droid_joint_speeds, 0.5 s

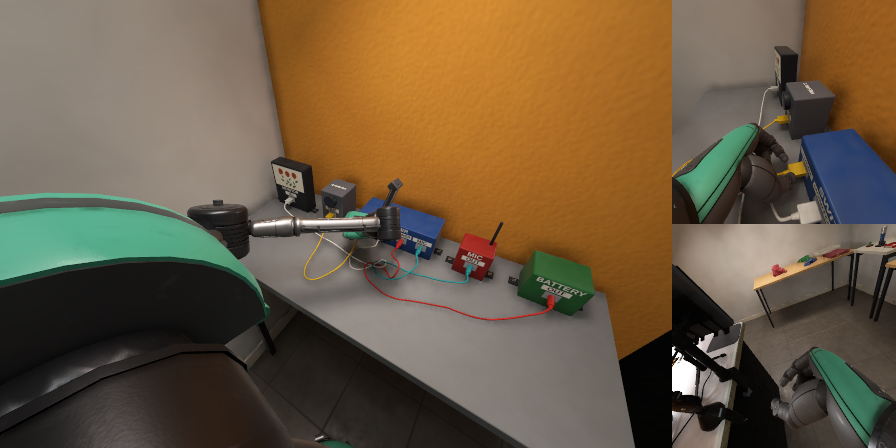R joints 37 22 -10 95 -20 -97 123, 612 -402 239, 77 -13 -63, -28 -95 -15, 10, tips 15 29 124, 15 65 125, 7 44 74, -10 40 66, -21 39 60. L joints 47 52 -62 94 15 -96 157, 542 399 65, 57 17 -81, 28 -96 0, 8, tips 15 -33 124, 15 -66 126, 7 -45 63, -10 -43 57, -22 -42 52. Torso joints 325. Base. Head 43 38. Camera 86 59 552, 54 54 -64, 69 -73 -4

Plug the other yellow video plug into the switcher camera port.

[0.01, 0.00, 0.00, -0.02, 0.00, 0.01, 0.00, 0.89, 0.000, 0.000, 0.000, 0.000, 0.000, 0.000, 0.000, 0.000, 0.000, 0.000, 0.000, 0.000, 0.000, 0.000, 0.000, -0.12, 0.22, 0.04, 0.44, 0.06, -0.18, 0.12, 0.90, 0.000, 0.006, 0.002, 0.000, 0.000, 0.000, -0.002, 0.003, 0.013, 0.000, 0.003, 0.014, 0.002, 0.007, 0.011, 0.000, 0.000, 0.000, 0.000, 0.00, 0.00]
